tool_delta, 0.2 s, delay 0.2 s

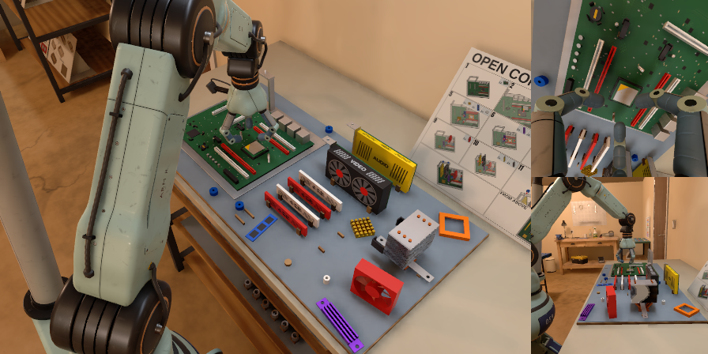R -61 650 777, 0 100 1, 83 0 56, 46, tips 0 -31 132, 27 16 133, -27 16 133. Base. Camera 726, -3 71 70, 100 4 0

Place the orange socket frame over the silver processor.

R500500500500500500589t500453515i541523515m459523515 B500500500
